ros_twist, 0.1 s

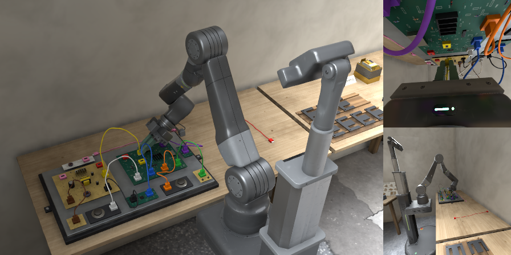R 486 183 99, -1 77 -64, -100 0 1, 9. Base. Camera -741 671 1206, 69 -39 -61, -48 -88 2

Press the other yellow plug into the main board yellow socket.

twist: {linear: {x: 0.007, y: 0.002, z: -0.004}, angular: {x: 0.00, y: 0.00, z: 0.00}}
gripper: {position: 0.000}
cmd_vel: {linear: {x: 0.000, y: 0.000}, angular: {z: 0.00}}
